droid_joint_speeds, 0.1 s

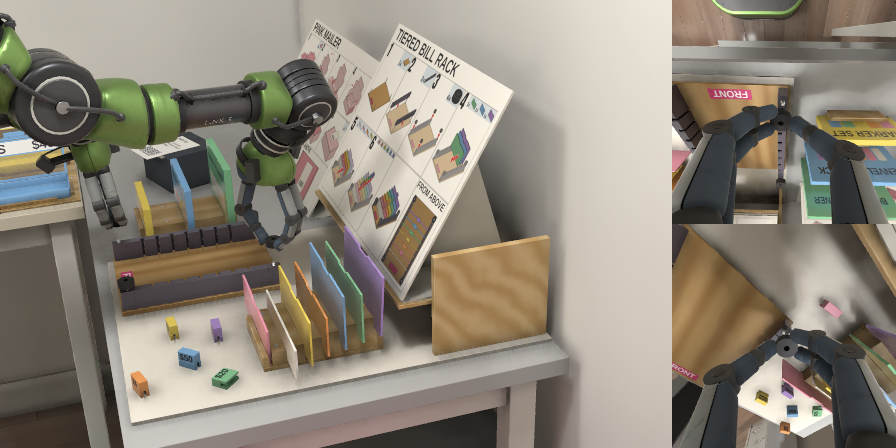R joints -13 38 48 34 -108 60, 613 -43 94, 0 0 -100, 73 -68 0, 14, tips 0 -15 145, 12 15 146, -12 18 147. L joints -29 -11 113 -42 -108 -74, 396 137 95, 16 -1 -99, 9 100 1, 14, tips 0 14 145, 12 -15 146, -12 -17 147. Torso joints 713. Base. Camera 352 -1324 691, 25 88 -41, 95 -29 -5

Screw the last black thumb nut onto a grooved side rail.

[0.02, -0.02, 0.03, 0.00, -0.02, -0.01, 1.00, 0.000, 0.000, 0.000, 0.000, 0.000, 0.000, 0.000, 0.000, 0.000, -0.02, 0.00, -0.02, 0.00, 0.00, 0.03, 1.00, 0.000, 0.000, 0.000, 0.000, 0.000, 0.000, 0.000, 0.000, 0.000, 0.000, 0.000, 0.000, 0.00]
